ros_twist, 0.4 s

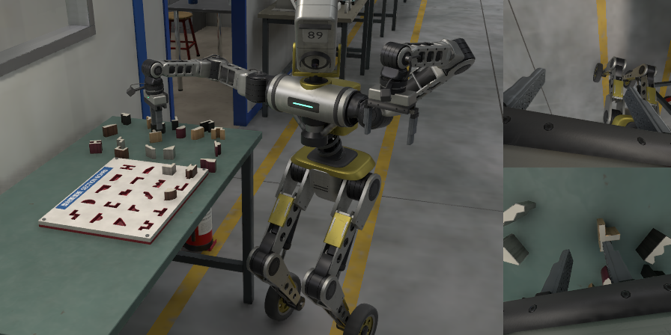R 220 -562 82, 0 0 -100, -41 -91 0, 43. L 302 385 294, 0 0 -100, 0 -100 0, 110. Base. Camera 1714 1011 907, -72 -55 -42, -60 80 -1

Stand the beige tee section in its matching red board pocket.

right_twist: {linear: {x: -0.034, y: -0.067, z: -0.027}, angular: {x: -0.01, y: 0.00, z: -0.24}}
right_gripper: {position: 0.043}
left_twist: {linear: {x: 0.000, y: 0.000, z: 0.000}, angular: {x: 0.00, y: 0.00, z: 0.00}}
left_gripper: {position: 0.110}
cmd_vel: {linear: {x: 0.000, y: 0.000}, angular: {z: 0.000}}
